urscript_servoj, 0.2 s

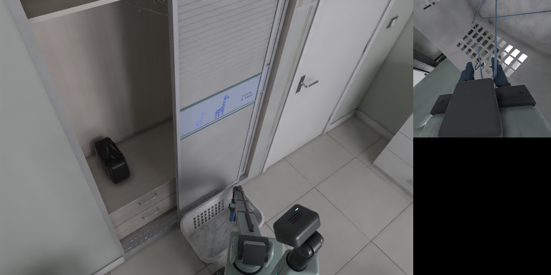R joints 86 46 229 229 5 -104 -62, 102 -504 218, 2 84 -53, -42 -48 -77, 42. Camera 244 571 2418, 6 -64 -77, -99 -16 5
servoj([1.5012, 0.8028, 0.229, 0.229, 0.0817, -1.8069, -1.0859])
rq_move(140)

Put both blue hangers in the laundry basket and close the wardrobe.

servoj([1.5031, 0.8231, 0.231, 0.231, 0.0801, -1.8228, -1.0858])
